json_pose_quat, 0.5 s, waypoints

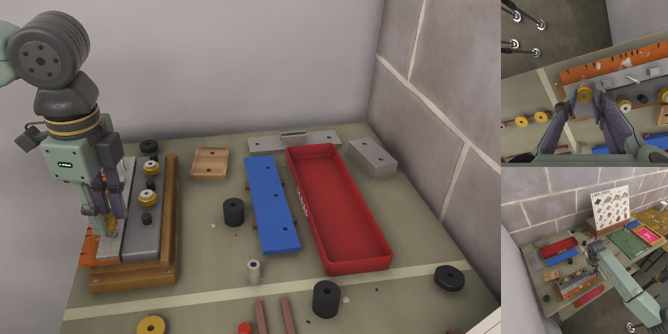R 671 -42 89, 0 0 -100, 94 33 0, 26. Base. Camera 391 -442 484, 71 39 -59, 47 -88 -3
{"arm": {"position": [0.671, -0.042, 0.089], "rotation": [0.001, -0.579, -0.815, 0.000], "gripper": 0.026}, "base": [0.000, 0.000, 0.000]}

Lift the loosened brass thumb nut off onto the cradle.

{"arm": {"position": [0.671, -0.042, 0.094], "rotation": [0.001, -0.596, -0.803, 0.000], "gripper": 0.018}}
